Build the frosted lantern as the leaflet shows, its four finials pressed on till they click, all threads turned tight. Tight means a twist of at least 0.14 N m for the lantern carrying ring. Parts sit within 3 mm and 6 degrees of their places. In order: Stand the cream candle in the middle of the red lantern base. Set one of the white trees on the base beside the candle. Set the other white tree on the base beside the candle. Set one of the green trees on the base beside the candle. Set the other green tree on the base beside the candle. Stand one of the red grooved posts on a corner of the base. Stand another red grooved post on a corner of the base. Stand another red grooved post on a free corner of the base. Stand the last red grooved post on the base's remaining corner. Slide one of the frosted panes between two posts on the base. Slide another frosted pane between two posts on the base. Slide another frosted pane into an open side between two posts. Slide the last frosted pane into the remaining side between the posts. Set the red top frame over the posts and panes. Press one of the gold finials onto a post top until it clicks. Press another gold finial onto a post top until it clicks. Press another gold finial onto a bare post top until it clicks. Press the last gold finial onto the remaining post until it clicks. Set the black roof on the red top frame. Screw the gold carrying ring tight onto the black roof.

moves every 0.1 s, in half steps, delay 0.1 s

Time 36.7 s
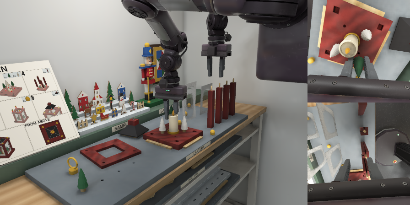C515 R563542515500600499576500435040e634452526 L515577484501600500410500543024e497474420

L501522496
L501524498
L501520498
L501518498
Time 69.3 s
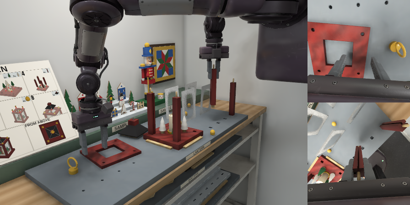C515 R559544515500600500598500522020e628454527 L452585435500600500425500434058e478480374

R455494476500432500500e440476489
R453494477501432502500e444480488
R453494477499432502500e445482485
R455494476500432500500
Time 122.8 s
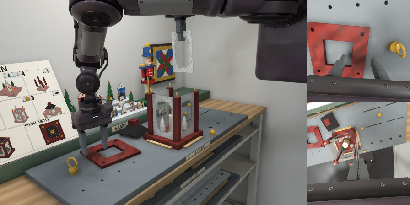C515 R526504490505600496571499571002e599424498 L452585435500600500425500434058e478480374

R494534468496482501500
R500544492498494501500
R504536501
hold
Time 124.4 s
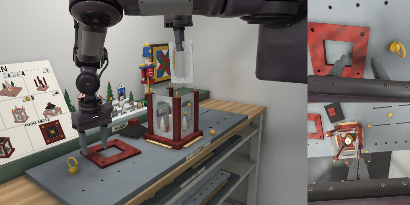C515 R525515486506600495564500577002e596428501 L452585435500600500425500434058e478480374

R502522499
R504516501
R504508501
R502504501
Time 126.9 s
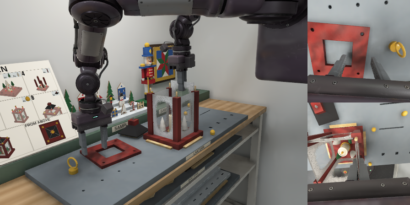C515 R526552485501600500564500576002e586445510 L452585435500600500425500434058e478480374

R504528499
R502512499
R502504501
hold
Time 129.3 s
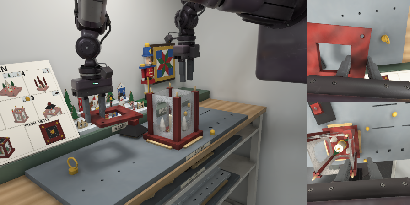C515 R533543491501600500564499577038e599440514 L457554438499600500418500442036e481462371

R571566555e556574566 L560408540499538498500e526426530
R571568555e561588563 L573424547500546500500e526438538
R571566555e564586551 L582440554500554500500e524454545
R571568555e564570537 L590456560500558500500e531454553
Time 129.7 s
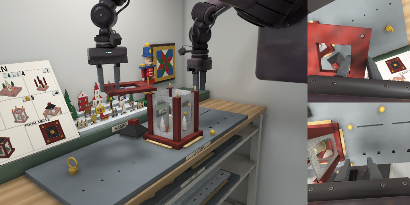C515 R548558504500600499564501577038e613457527 L471536448500600500404500471036e486448378

R569568554e564562524 L594470561500560500500e535456560
R563560548e562564519 L597478562499564498500e532470563
R555552542e556556512 L597482564501564498500e531480566
R542540533e542542506 L595486563501562498500e535484567
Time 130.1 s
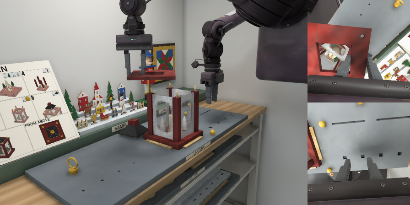C515 R563572515500600499564501577038e628470531 L491530462500600500402500518036e494440391

R530528522e528532502 L592492560502562499500e538488568
R516512510e513518500 L579510551502554499500e532498563
Re500506500 L562528539502542499500e519516555
L536538522502524499500e504528539
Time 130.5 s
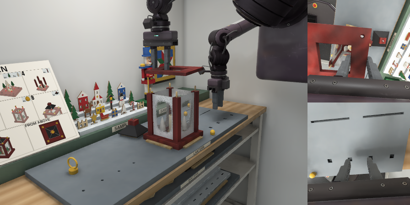C515 R569577520500600499564500577038e633474532 L510530475500600500419500558036e500439404

L514540506e497526524
L504524499501502498500
hold
L501498496500500500500
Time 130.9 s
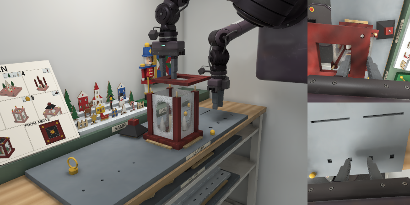C515 R568577520500600499564500577038e633474532 L513537478501600501423500564036e499443406

hold
hold
hold
R499498496 L499500496
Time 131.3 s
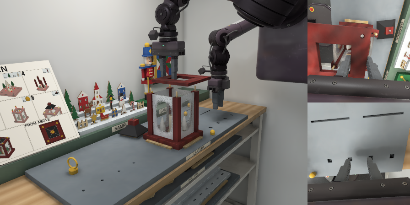C515 R568577520500600499564500577038e633474532 L513537478501600501423500564036e499443406

R496498495 L496500495
R498498494
hold
hold
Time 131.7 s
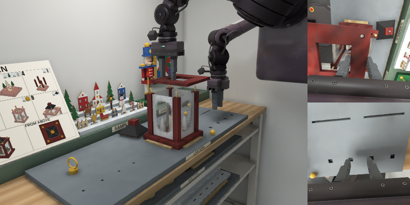C515 R568577520500600499564500577038e632474532 L513537477501600501423500564036e499443406

L499498498
L483502512
L468510525
R499498498 L468520526
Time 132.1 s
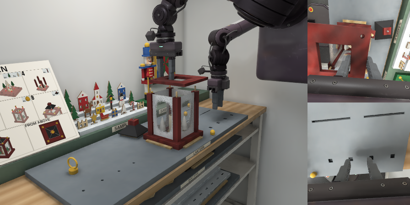C515 R568577520500600499564500577038e632474532 L509538480501600501423500564036e500444409

L478528517
L490528507
L498524499
L501524496
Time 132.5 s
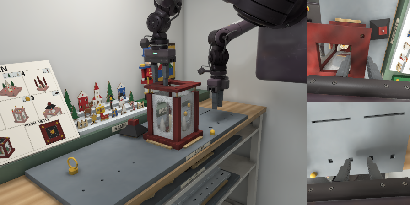C515 R568577520500600499564500577038e632474532 L506544483502600500423501564036e500448412

L501528496
L499520498
hold
hold
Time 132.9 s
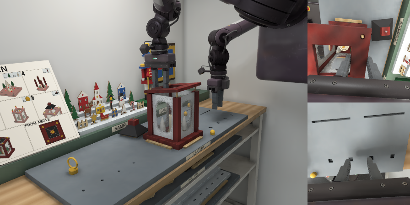C515 R568577520500600499564500577038e632474532 L506548483502600500423502564037e499450413

hold
hold
L499502498503500503521
hold
hold
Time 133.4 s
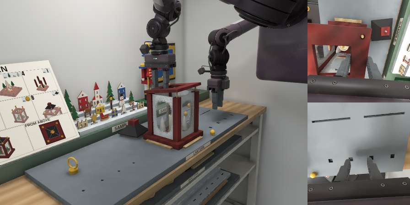C515 R568577520500600499564500577038e632474532 L506548483502600500423501564037e499450413

hold
hold
hold
R497492484 L501484496
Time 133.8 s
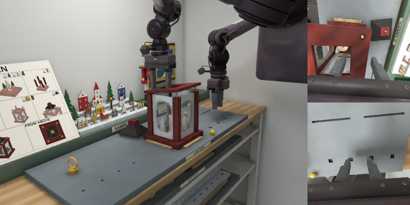C515 R568577520500600499564500577038e632474532 L506548483501600501423500564058e499450413

R491482463 L501464496
R481470439 L496448493500500500494e512470492
R477460417 L485440486500498500500
R472454402 L469452474500496500500
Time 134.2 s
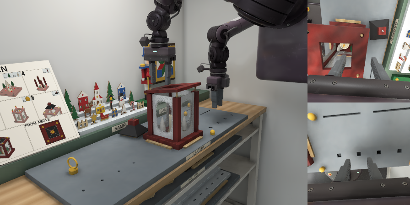C515 R564571508500600500564500577038e627472532 L505538482500600501423500564057e500444409

R469450392 L448482460500496500500
R467454393e414468485 L432512448500494500500
R469466399e409458476 L423534440500492500500
R477494417e422476478 L420548439498492501500
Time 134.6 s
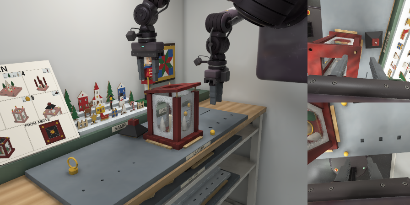C515 R557562485500600500564500577038e609465529 L491539472500600501420500560052e494444400

R487532443e436512484 L420552439498492501500
R493566471 L422550442500492500500e460546460
R498586488e468562499 L422550442500494500500e457560455
R501584498 L421550441500494500500e467554460
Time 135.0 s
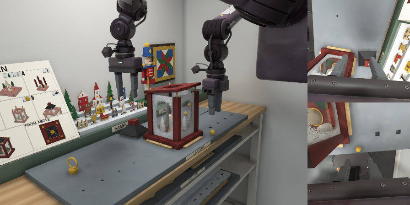C515 R555575477501600500564500577038e598472526 L473551459501600500417500556052e486454390

R502566499 L423550440501492502500e472554465
R504540499 L427546441499492502500
L434542447500494500500e485540479
L446534460501494502500e489536485
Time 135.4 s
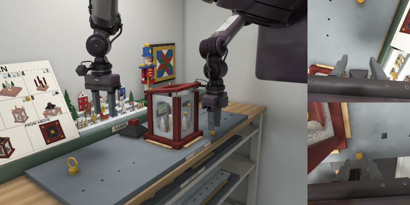C515 R555585477500600500564500577038e596479526 L456562446501600500414500551052e481463382

R501498502 L461524470e492530494
L478512482500498500500e496516501
R502500499 L491504492500498500500
hold
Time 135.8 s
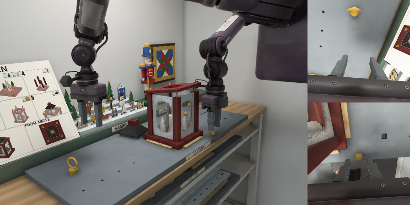C515 R555585477500600500564500577038e596479526 L450566442500600500413500549052e480467380

hold
L504498499
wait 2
R504500501
hold
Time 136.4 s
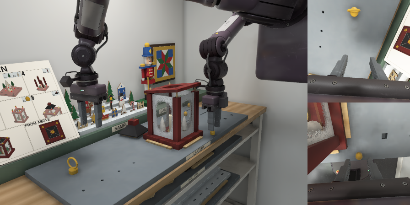C515 R555585477500600500564500577038e596479526 L450566442500600500413500549052e480467380

hold
R502498499
hold
R502500499
R499512502
R495524506
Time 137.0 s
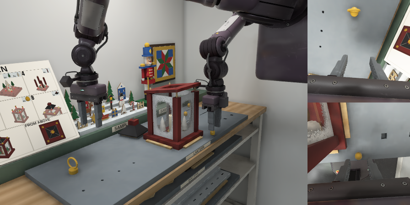C515 R555585477500600500564500577038e596479526 L450566442500600500413500549052e480467380

R495526506
R497522505500500500462
R499512502
hold
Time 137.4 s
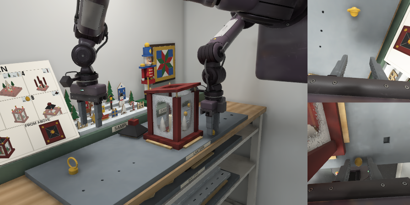C515 R554590478501600499564500577038e595482526 L450566442500600500413500549052e480467380

hold
hold
hold
R502496499
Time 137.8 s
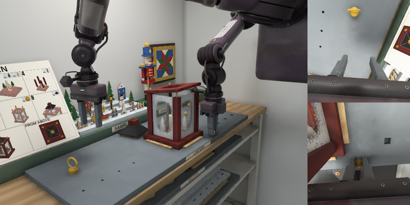C515 R554591478500600499564500577017e595482526 L450566442500600500413500549052e480467380

R505476496
R508454493
R508428493
R505408496
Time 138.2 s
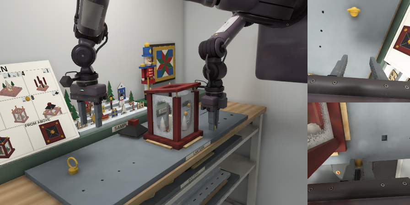C515 R555581477500600499564500577017e598477527 L450566442500600500413500549052e480467380

R502394499e521438500
R500388500e518418490
R494386494e514410483
R484386488e510402472
